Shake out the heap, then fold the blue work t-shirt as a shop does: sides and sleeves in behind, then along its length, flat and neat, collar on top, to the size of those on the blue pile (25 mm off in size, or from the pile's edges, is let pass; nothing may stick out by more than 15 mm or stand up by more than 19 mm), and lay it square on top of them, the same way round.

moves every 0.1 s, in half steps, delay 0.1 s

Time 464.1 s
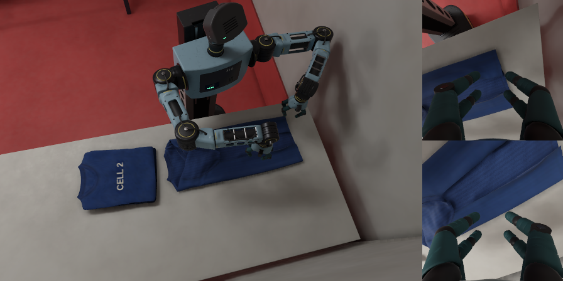C568 R568795360500600500596500473041t519472631i519529632m481528631r481472631e492747358 L614800415499600501599501490040t519529631i519472631m481472631r481528631e640754486

R435498476500512500500 L461498453498514500500 B502505524
R436500474500514500500 L461498453498514500500 B502505524
R436500474502514502500 L461498451500514500500 B501505524
R434500474502514502500 L459498451500514500500 B501505525
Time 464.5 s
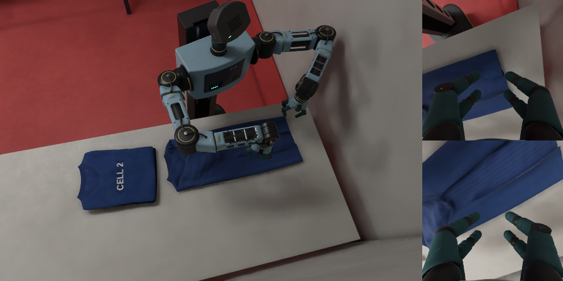C568 R568795360501600500596499473041t519472631i519529632m481528631r481472631e492746354 L614800415499600500599501490040t519529631i519472631m481472631r481528631e642752485

R432498474500514502500 L459498453500514500500 B501505525
R432498472500514500500 L457500451498514500500 B501505525
R432498472500514500500 L457500449498514500500 B501506525
R434500474500514500500 L457500449498514500500 B501506525
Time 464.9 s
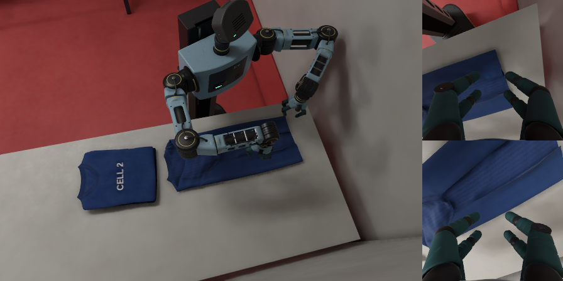C568 R568795360501600500596499473041t519472631i519529632m481528631r481472631e492747350 L614800415499600501599501490040t519529631i519472631m481472631r481528631e644751485

R434500474500514502500 L459498451498514500500 B501505525
R434500474500514502500e436498492 L459498451500514500500 B501505525
R432498472500514502500 L459498451500514500500 B501505525
R434498474500514500500 L459498451500514500500 B501505524
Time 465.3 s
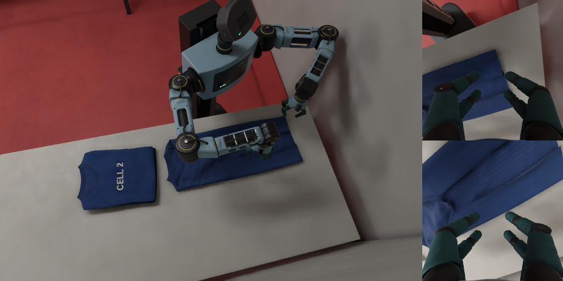C568 R568795360500600500596500473041t519472631i519529632m481528631r481472631e493748347 L613800415500600501599501489040t519529631i519472631m481472631r481528631e645750485

R436498474502514500500 L461500453498512500500 B502505524
R436500474502514500500 L461500453498512500500 B502505524
R438500474502512502500 L463500454498512500500 B501505523
R439500476500512502500 L463498454498514500500 B501505522
